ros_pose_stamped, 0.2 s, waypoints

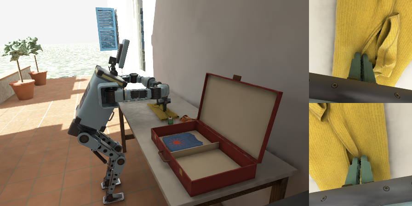R 578 -33 816, 1 -1 -100, 100 0 1, 5. L 576 141 819, 1 0 -100, -100 1 -1, 3. Base. Camera -64 -1702 1480, 29 90 -31, 95 -32 -3
right_pose: {position: {x: 0.5780, y: -0.0333, z: 0.8162}, orientation: {x: 0.708, y: 0.706, z: -0.001, w: 0.009}}
right_gripper: {position: 0.0049}
left_pose: {position: {x: 0.5764, y: 0.1414, z: 0.8185}, orientation: {x: -0.705, y: 0.709, z: -0.005, w: 0.004}}
left_gripper: {position: 0.0035}
base: {forward: 0.0000, left: 0.0000, turn_left: 0.000}

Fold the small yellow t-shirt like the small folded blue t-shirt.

right_pose: {position: {x: 0.5803, y: -0.0332, z: 0.8162}, orientation: {x: 0.708, y: 0.706, z: -0.002, w: 0.009}}
right_gripper: {position: 0.0060}
left_pose: {position: {x: 0.5787, y: 0.1414, z: 0.8185}, orientation: {x: -0.705, y: 0.709, z: -0.005, w: 0.004}}
left_gripper: {position: 0.0057}
base: {forward: -0.0001, left: 0.0000, turn_left: 0.000}
